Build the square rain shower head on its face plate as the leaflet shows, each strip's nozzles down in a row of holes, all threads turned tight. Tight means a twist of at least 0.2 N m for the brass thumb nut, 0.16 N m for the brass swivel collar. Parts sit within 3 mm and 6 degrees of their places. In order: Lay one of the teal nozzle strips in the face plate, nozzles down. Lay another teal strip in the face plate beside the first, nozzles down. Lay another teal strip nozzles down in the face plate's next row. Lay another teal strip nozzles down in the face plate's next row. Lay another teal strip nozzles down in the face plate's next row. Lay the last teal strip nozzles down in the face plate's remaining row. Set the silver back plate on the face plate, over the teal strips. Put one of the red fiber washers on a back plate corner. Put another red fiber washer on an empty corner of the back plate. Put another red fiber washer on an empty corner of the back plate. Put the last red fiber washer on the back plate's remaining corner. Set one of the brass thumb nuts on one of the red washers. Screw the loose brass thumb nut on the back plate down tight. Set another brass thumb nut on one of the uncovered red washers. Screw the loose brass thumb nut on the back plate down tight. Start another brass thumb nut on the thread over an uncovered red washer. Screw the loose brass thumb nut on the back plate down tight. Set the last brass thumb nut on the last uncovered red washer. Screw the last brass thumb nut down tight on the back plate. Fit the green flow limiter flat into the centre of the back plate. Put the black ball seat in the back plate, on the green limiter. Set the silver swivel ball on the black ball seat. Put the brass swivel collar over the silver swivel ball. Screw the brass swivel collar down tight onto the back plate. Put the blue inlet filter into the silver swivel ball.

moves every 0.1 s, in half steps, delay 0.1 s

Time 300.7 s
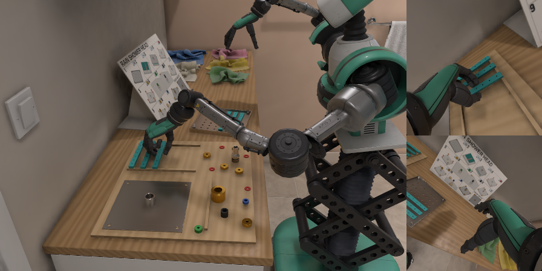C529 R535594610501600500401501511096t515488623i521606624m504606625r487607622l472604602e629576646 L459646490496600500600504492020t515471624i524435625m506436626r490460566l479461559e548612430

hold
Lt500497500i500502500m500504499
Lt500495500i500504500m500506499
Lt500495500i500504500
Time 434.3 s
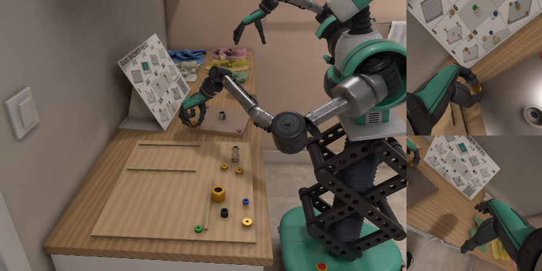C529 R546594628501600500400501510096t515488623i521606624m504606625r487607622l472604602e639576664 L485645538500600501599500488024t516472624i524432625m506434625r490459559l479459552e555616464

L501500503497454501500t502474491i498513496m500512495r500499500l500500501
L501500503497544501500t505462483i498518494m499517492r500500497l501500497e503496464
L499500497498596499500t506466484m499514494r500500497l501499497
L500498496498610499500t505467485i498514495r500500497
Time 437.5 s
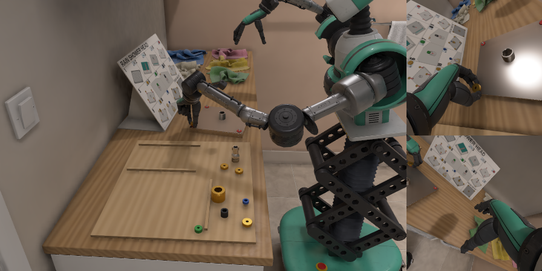C529 R546594628501600500400501510096t515488623i521606624m504606625r487607622l472604602e639576664 L485645538499600499509499400018t517469624i524435625m506436625r491460562l479461555e551609467

L501498498501418498500t500501500i500498500m500498500
L504498498501398498500e525526450
L503498502502394501500
L502500504500392500500i500500499
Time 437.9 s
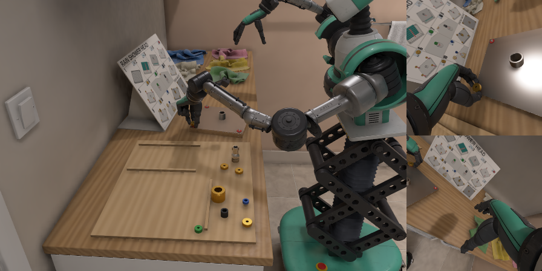C529 R546594627501600500400501510096t515488623i521606624m504606625r487607622l472604602e639576664 L485645537500600499552499415022t517470624i524432625m506434625r491460563l479461556e555612459

L501500503501390498500
L499500502500390500500
L499500502500390500500t498499500i499503501m500503500r499500503l500500503
L498498503498390499500t498500500i499502501
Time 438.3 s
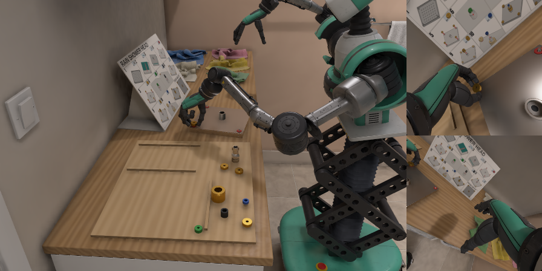C529 R546594627501600500400501510096t515488623i521606624m504606625r487607622l472604602e639576665 L485645538500600501600500490023t517471624i524432625m506434625r491460563l479461556e554616466

L500498504498406499500t499500500i500503501l500500503
L501498503497448501500t501496499i500500499
Lt501491498i500502499m500502499r500500499l501500499
Lt502488497i499503499m500504498r500500497l501500497
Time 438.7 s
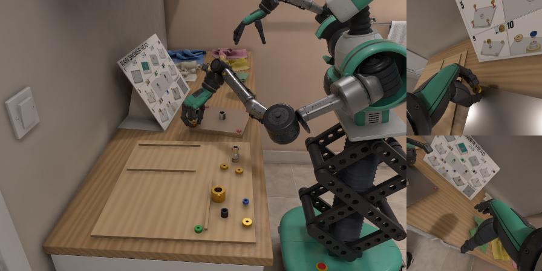C529 R546594628501600500400501510096t515488623i521606624m504606625r487607622l472604602e639576665 L485644538499600500590501543021t514472625i524435625m506437625r490460566l478461560e552616478

Lt502486496i499504499m500505497
L498500499499516497500t502482494i499506498m500507497r500500497l501500497
L498500499499558497500t502481494i499507498m500507497r500500497
L498500499500596500500t502481494m500507497l500500498e513498419
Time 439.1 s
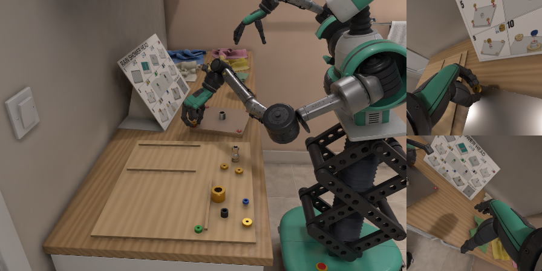C529 R546594628501600500400501510096t515488623i521606624m504606625r487607622l472604602e639576664 L485644538500600500592500538018t515470624i523436625m506438624r490460563l479461556e553616477

L501500498500610500500t502481494r500500497l500500498
L501500498500612500500t501481494l500500498
L500500500501612498500t500483495r500499497l500499498
L500500500503610499500
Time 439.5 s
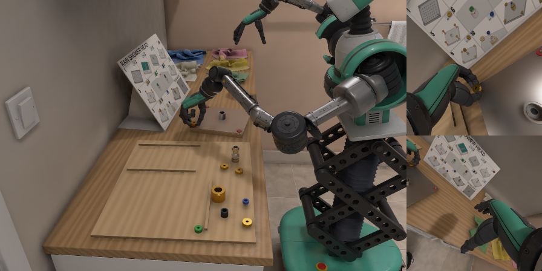C529 R546594627501600500400501510096t515488623i521606624m504606625r487607622l472604602e639576664 L485645538500600499589499455017t516468624i523436625m506437624r490460559l479460553e556614460

L501500498502608501500t499485495m499507498l500499498
L501500498502606501500t499490497i500505499m500505499l500500499
L498500499503608499500t500498500i500501500m500502500l500500501
L500500500503584499500t500501500i500499500m501500499r500500501
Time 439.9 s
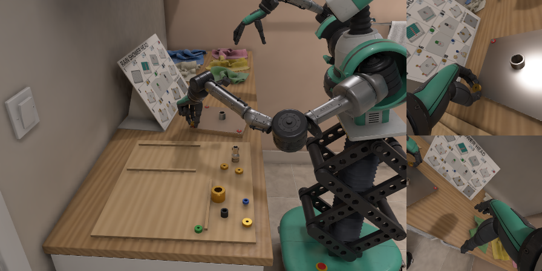C529 R546594628501600500400501510096t515488623i521606624m504606625r487607622l472604602e639576664 L485645538500600499529499404017t516468624i524435625m506436625r490459557l478459552e552611465

L503500499501500498500t500502500m500499499
L501500498498426499500t500502500i500498500m500498500
L504500498500398500500m500499500
L504498500502394501500t500501500
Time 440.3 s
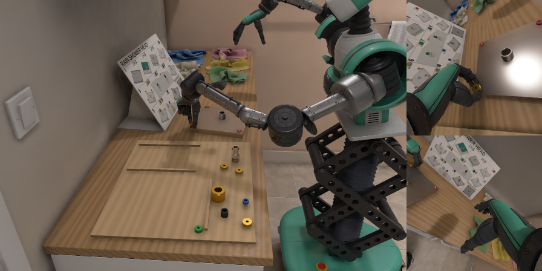C529 R546594628501600500400501510096t515488623i521606624m504606625r487607622l472604602e639576664 L485645538500600499540499408022t516471624i524433625m506434625r490460558l478459553e555613460

L501498503502392501500e508506484
L499500502500390500500i499501499
L499498502500390500500
L501498503500390500500t499498500i500503500m500502500r500500508l501502507
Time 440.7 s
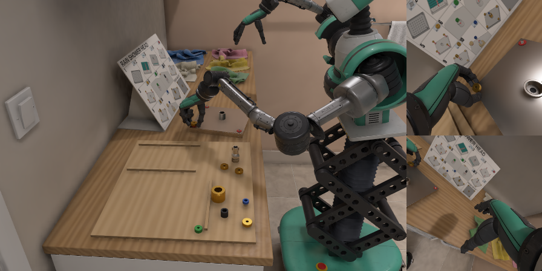C529 R546594627501600500400501510096t515488623i521606624m504606625r487607622l472604602e639576664 L485645538501600500590499457023t516471624i524432625m506434625r490460558l478459553e555614459

L501498503500390500500m500503501
L499498502497410501500t499501500m500502501r500500506
L501500503497490501500t500498499i500499500m500499500e494492510
L502500501498570499500t502484495i499505498m499505497r500500498l500499498
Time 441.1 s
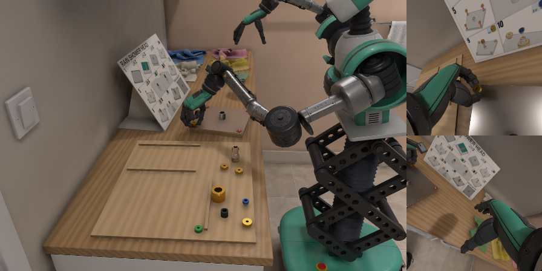C529 R546594628501600500400501510096t515488623i521606624m504606625r487607622l472604602e639576664 L485645538500600501595500532021t514472624i524435625m506437626r490460566l479461560e553615472

L502500497498606499500t503473491i498511497m499511495r500500497l501500497
L500498496500612500500t503472489i498512496m499513494l501500497
L499498497500612500500i499513496r500500497l501500497
L498498499502610501500t500476491m500512495r500500497
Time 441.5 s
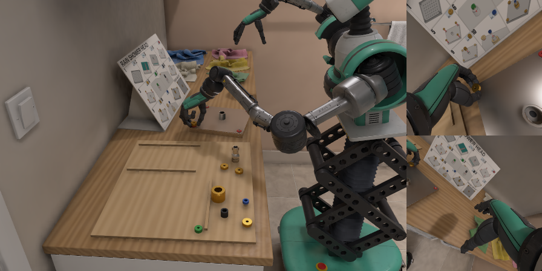C529 R546594627500600500400501510096t515488623i521606624m504606625r487607622l472604602e639576664 L486645538500600499591499458016t517467623i523435625m505437624r490460563l479461557e555614459

L498498499503608499500t499478492i499513496m501511496l500500497
L498498499503608499500t499484494i498509497m500508497
L498498499502608501500t500494498i499503499m500503499r500500501l500500501
L500498500502596501500t501500500i500499500m499500500
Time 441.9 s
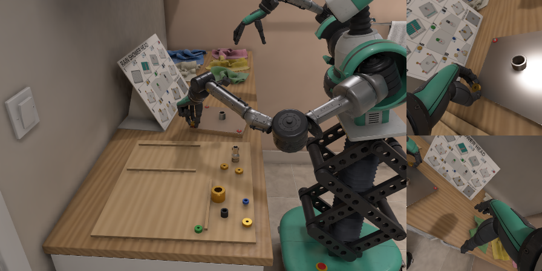C529 R546594628501600500400501510096t515488623i521606624m504606625r487607622l472604602e639576665 L485645538500600499533499406016t517467623i524435625m506437625r490460560l479461554e553611464

L500496500503520499500t500501500i500499500m500499500
L502498501501438498500t500502500i500499500m500499499e517510452
L503498499500400500500i500499500
L504498500502396501500e525528466
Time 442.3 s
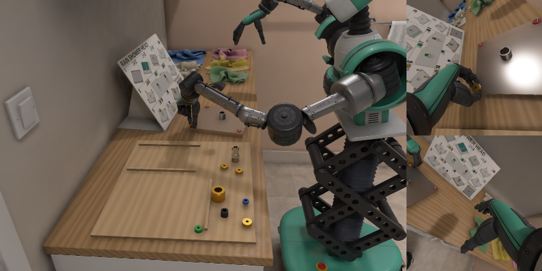C529 R546594628501600500400501510096t515488623i521606624m504606625r487607622l472604602e639576665 L485645538500600499537499407021t517470624i524433625m505435625r490460562l479461556e554611459

L502498504502394501500
L501500503500390500500
L499500502500390500500
L499498502500390500500t498500500i499501500m501500501r500500504l500500504
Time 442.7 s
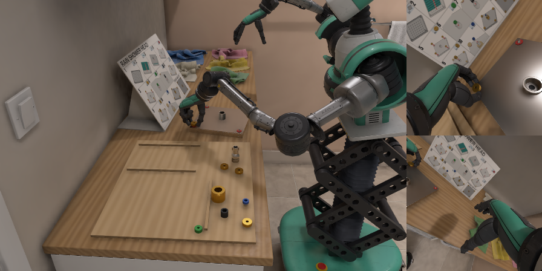C529 R546594628501600500400501510096t515488623i521606624m504606625r487607622l472604602e639576664 L485645538500600500593500462021t517470624i524433625m505435624r490460562l479461556e556616462

L499498502500388500500t498502500i500504500m501502501
L498498503498398499500
L501500503498472499500i500499500m500499500
L502500501497558501500t501486497i499503499m500504498r500500499l500500499e506498452
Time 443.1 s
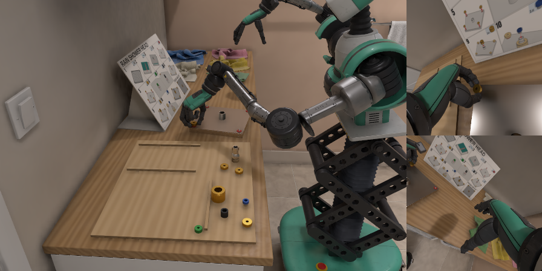C529 R546594628501600500400501510096t515488623i521606624m504606625r487607622l472604602e639576664 L485645538500600501594500533022t515473624i524436625m506436625r490460566l479461560e553617474

L502502497498600499500t503472491i498510497m499511495r500500497l500500497
L503500495498610499500t504463483i498517494m499517492l501500497
L500500496500612500500t503468485i498515494m499515493r500500497
L498500496500612500500t501472488i498515495m500515494r500500497l501499497
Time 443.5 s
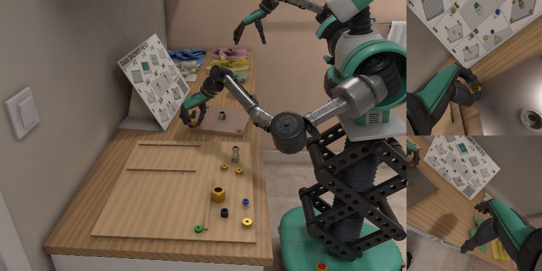C529 R546594627500600500400500510096t515488623i521606624m504606625r487607622l472604602e639576664 L486645538500600499593500462015t517466623i524436625m505437624r490460563l479461557e556616460

L497498498500608500500t500476490i497514495m501514494
L497498498503606499500t500480493i498511497m501511496r500500498l500500498
L497498498503608499500t500491497i499505499m500505498r500500501l500501501
L498500499503604499500t500499500i501500500m499500500l500500502
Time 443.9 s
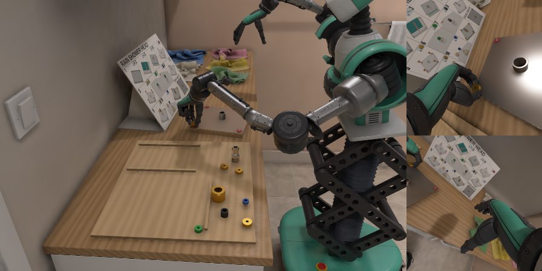C529 R546594628501600500400501510096t515488623i521606624m504606625r487607622l472604602e639576664 L485645538500600499537499407016t517467624i524436625m506437625r491460560l479460554e553612463

L500498500503538499500t500501500i500499500m499499500l500500502
L500498500501452498500t499501500i500499500m499498500
L502500497500404500500t499500499
L504498500502396501500i500499499e521512450
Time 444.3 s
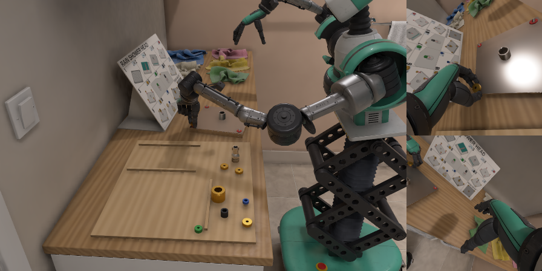C529 R546594628501600500400501510096t515488623i521606624m504606625r487607622l472604602e639576665 L485645538500600499533499406020t517469624i524433625m505435625r491460562l479461556e554613461

L503500502503394499500
L501500503501392498500
L501500503498390499500
L498498503500390500500t498504501i499498501m502500501r499500504l500500503
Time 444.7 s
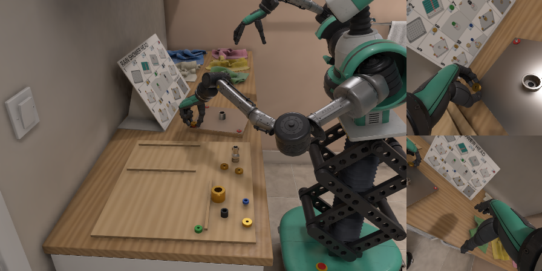C529 R546594627501600500400501510096t515488623i521606624m504606625r487607622l472604602e639576664 L485645538500600500586500449021t517469623i524432624m505434625r491460562l479461556e556614458

L498498503500388500500i499502501m502503500
L499500502498390499500m501503500r500500503e480494591
L501498503498422499500i500504500
L502498501498466499500t500498500i500501500
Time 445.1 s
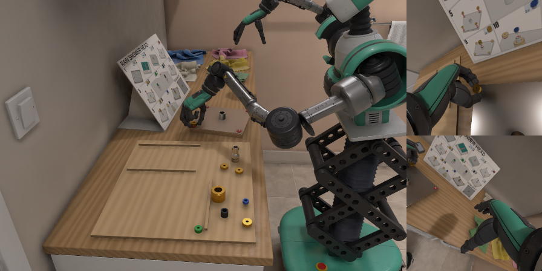C529 R546594628501600500400501510096t515488623i521606624m504606625r487607622l472604602e639576665 L485645538499600501593500536023t515473624i523434625m506436625r490460566l479461559e552615476

Lt501482495i499507498m500508497r500499499l500500499
Lt503469488i498514495m499514493r500500497l501500497
L500500500498502499500t502474490i499511496m499512494
L498500499498534499500t502477492i499510497m500510496r500500497
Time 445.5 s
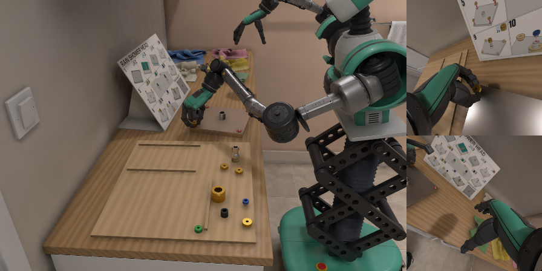C529 R546594627501600500400501510096t515488623i521606624m504606625r487607622l472604602e639576664 L485645538500600500590500543016t515469623i523437624m506439624r490460564l479461558e552615477

L498498499500578500500t503476492i499511497r500500497l501500498
L501498498500602500500l500500498
L501500498500610500500t502477492i498510497r500500497l500500498e516492423
L502500501502612501500t499483494i498508497m499508497l500500498
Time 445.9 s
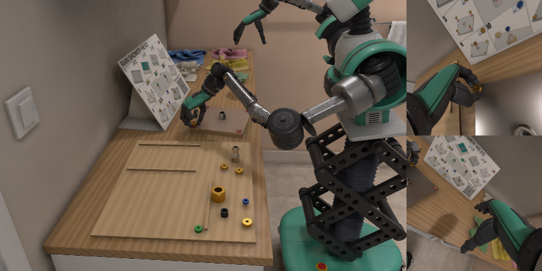C529 R546594627501600500400501510096t515488623i521606624m504606625r487607622l472604602e639576664 L485645538500600499599499487016t518468624i524436625m506439624r490460561l479461555e555614462

L502500501502612501500t497488496i498507498m500505498r500499497l500499498
L502500501503610499500t495491497i499505498m500504498l500499498
L502498501503608499500t495492498i499507498m500504499
L502500501503608499500t498496499i500504499m500502499
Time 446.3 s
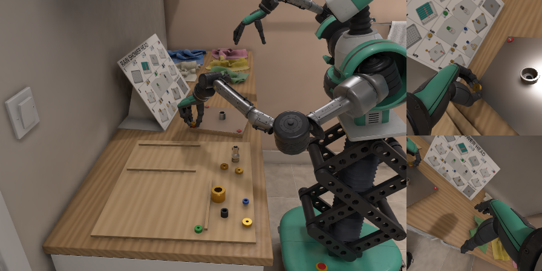C529 R546594627501600500400501510096t515488623i521606624m504606625r487607622l472604602e639576664 L485645537500600499558499419016t519468623i523434625m506439624r491459558l479460552e554612459

L502498501502610501500t501500500i500501500m500500501r500501501l500501501
L507498504503574499500t502501500i500501500m500498500
L510498503503516499500t501502500i500501500m500496501
L507498500500478500500t501502500i500499500m500497500
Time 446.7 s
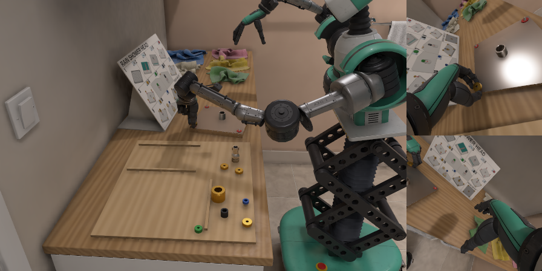C529 R545594628501600500400501510096t515488623i521606624m504606625r487607622l472604602e639576665 L484645538500600500502500400019t518470624i524433625m505438625r491460558l478461553e551609468

L505498499500466500500
L504498500500464500500
L502500501500464500500i500501500
L500500500500446500500i500502500m501501499
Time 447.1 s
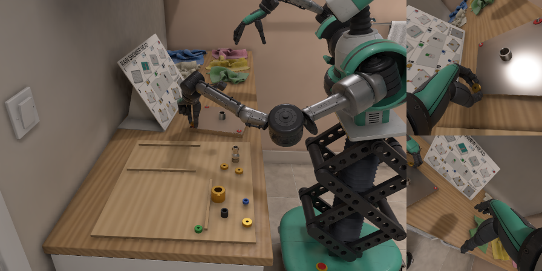C529 R546594627501600500400501510096t515488623i521606624m504606625r487607622l472604602e639576664 L485645538500600499526499404023t519471624i524432626m505435625r491460558l478461553e553611462

L502500501500418500500e518518471
L503500499501400498500m501501499
L502498501501394498500i500501499m500502499e508520507
L501498503500390500500
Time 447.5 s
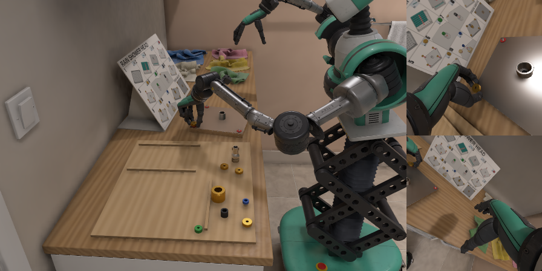C529 R546594627501600500400501510096t515488623i521606624m504606625r487607622l472604602e639576664 L485645538500600499571499430022t520471624i524433626m506435624r491460558l478461553e556614458

L499500502499390502500
L499500502499390502500t496501501i500501501m500498501r499500508l500500506
L500500500498388499500t497487497i499505499m500504499r499499506l501500505
L502498501498438499500t500471489i498513496m500511496r500499502l501499502
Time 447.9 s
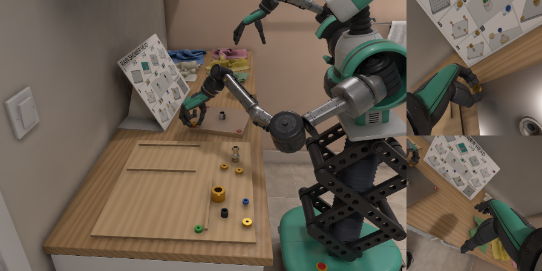C529 R546594627501600500400501510096t515488623i521606624m504606625r487607622l472604602e639576665 L485645538500600501599500515023t517472624i524434625m506435624r490461563l478461556e554617473

L502500501497528501500t503463483i498517494m499516493r500500497l501499498e500494477
L499500497497588501500t504469486i498514495m499512494r500500497
L499498497498608499500t503471488i498515495m500512495r500500497l500500498
L498498499500596500500t498475490i498514495m501508497r500500497l500500498
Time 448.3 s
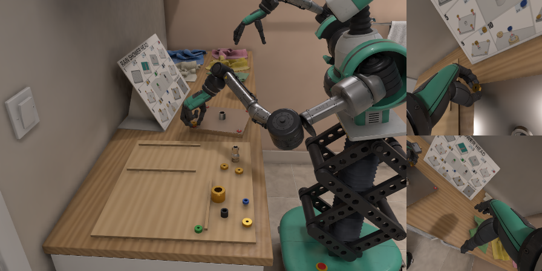C529 R546594627501600500400501510096t515488623i521606624m504606625r487607622l472604602e639576664 L486645538500600499600500491015t520467623i523435625m505440623r490460561l479460556e555616464

L498498503502568501500t496479492i499513496m501505498l500500498
L501498505502546501500t494485495i499510497m501500500r500499497l500499498
L501498503500498500500t493486496i499509498m501499501l500499498
Lt492486496l500499498
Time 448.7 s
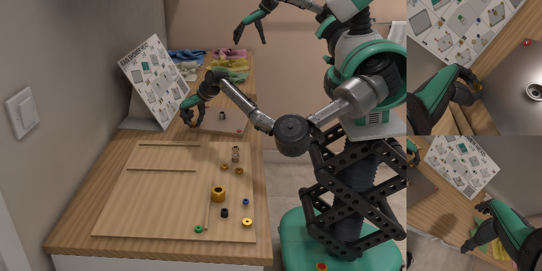C529 R546594627501600500400501510096t515488623i521606624m504606625r487607622l472604602e639576664 L485645537499600499587500450015t521468624i524434625m506442623r490459558l479459553e556616460

Lt493486495r500499499
L501500503m500501499l500499499
hold
L500500500500500500500t495488496i499509498r499499499
hold
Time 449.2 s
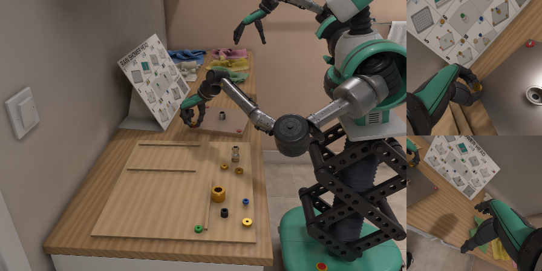C529 R546594627501600500400501510096t515488623i521606624m504606625r487607622l472604602e639576664 L485645537499600499590500457015t518468624i524434626m505441623r490458557l478458551e556616460

hold
Lt500488496i498510497m501502500r500499499
hold
L500500500t502488496i498511497
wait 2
Lt503488497
Lt502492498i499507498m500501500
Lt500499500i500501500m500501500
Lt499501500i500499500m500499500
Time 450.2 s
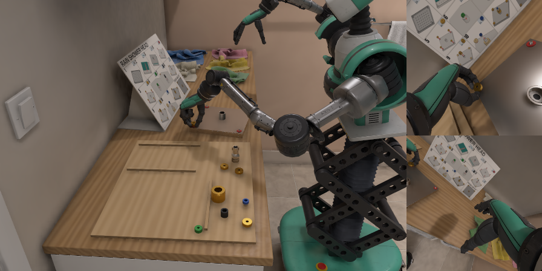C529 R546594627501600500400501510096t515488623i521606624m504606625r487607622l472604602e639576665 L485645537499600499590500457016t513468624i524432626m506441624r490457556l478458551e556616460

L502500501t499501500i500499500m500498500
Lt500502500i500498500m500497500
Lt500503500i500498500m500496500
Lt501506500i499495500m500490501r500502502l500501502
Lt501506500i500497499m500488501r500501504l500501503
Lt501505500i500500499m500491501r500503505l501502505
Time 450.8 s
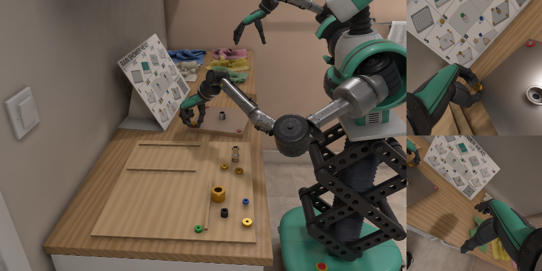C529 R546594628501600500400501510096t515488623i521606624m504606625r487607622l472604602e639576664 L485645537500600499590500457028t514473624i524428626m506432624r490458558l478459553e556616460

Lt501503501i500501500m500497501r500501506l500501503
L500498500m500501501r500500504l501502504
L501498505r500500504
L502498508500490500500r500500502l501501503
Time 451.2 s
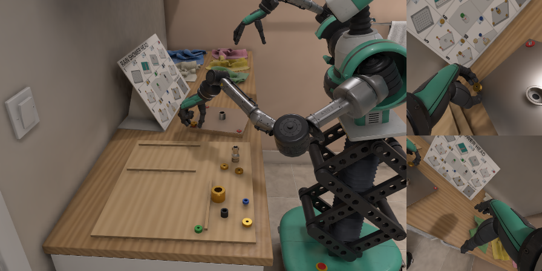C529 R546594627501600500400501510096t515488623i521606624m504606625r487607622l472604602e639576664 L485645537500600499590500457032t514476625i524429625m506429625r490459563l478461557e556616460

L501498505501468498500r500500502
L502498501501448498500
L500500500500438500500r500500501l500500501
L500500500500446500500
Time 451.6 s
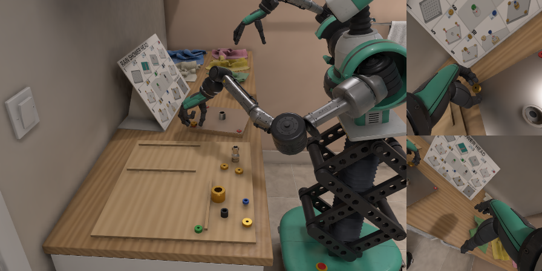C529 R546594627501600500400501510096t515488623i521606624m504606625r487607622l472604602e639576665 L485645538501600500599499490032t514476625i524429626m506430625r490460566l479461559e555617466

L500500500500472500500
L500500500
hold
Lt501498500i500501500m500501500
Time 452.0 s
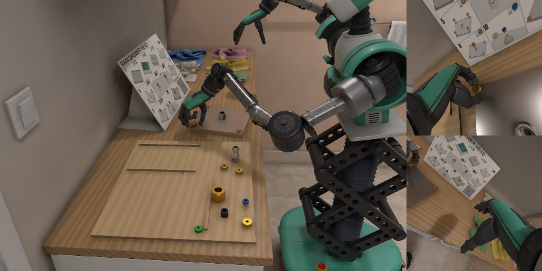C529 R546594628501600500400501510096t515488623i521606624m504606625r487607622l472604602e639576665 L485645538500600500600500502032t514476625i524429626m506430625r490460566l479461560e555618468

Lt501493498i500503499m500503499r500500499l500500499
Lt500498500i500501500m500501500r500500501l501500500
Lt500501500i500501500m500501500r500500501
hold
Li500501500
hold
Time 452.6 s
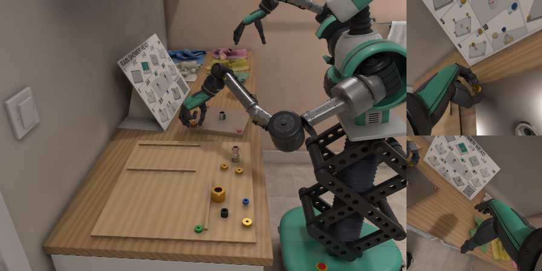C529 R546594628501600500400501510096t515488623i521606624m504606625r487607622l472604602e639576664 L485645538501600500600499502028t515475624i524431625m506432625r490460567l479461560e555617469

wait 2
L500498500r500500499
Lt500496500i500504500m500504500
Lt501493498i500503499m500503499
Lt500499500i500501500m500501500
Lt500497500i500502500m500502500
Lt501484495i499508498m500508497r500500498l500499498
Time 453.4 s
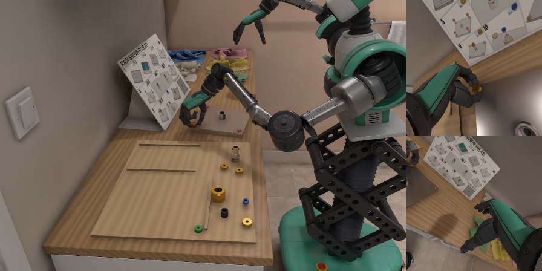C529 R546594628501600500400501510096t515488623i521606624m504606625r487607622l472604602e639576664 L485645538501600500600499502023t515472624i524434625m506434625r490460566l479461560e555617469

Lt503471489i498515495m500514494r500500497l500500497
Lt503471488i498514495m500513494r500500497
L498498499t502476491i498512496m500511496r500500497l501500497
L498498499500516500500t503468486i498517495m499515494r500500497
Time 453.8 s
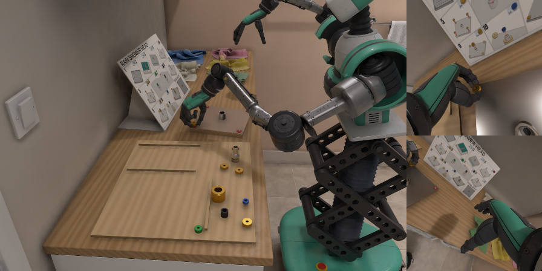C529 R546594627501600500400501510096t515488623i521606624m504606625r487607622l472604602e639576664 L485645538501600500600499502016t516469623i524437625m507438624r490460563l479461556e555618469

L498498499500560500500t503464483i497518494m499516493r500500497l501499498
L500500500500596500500t503462481i497520492m499517492r500500497l500500498e510488445
L500500500502608501500l500500498
L500498500502608501500t500463482i497521492r500499497l500500498
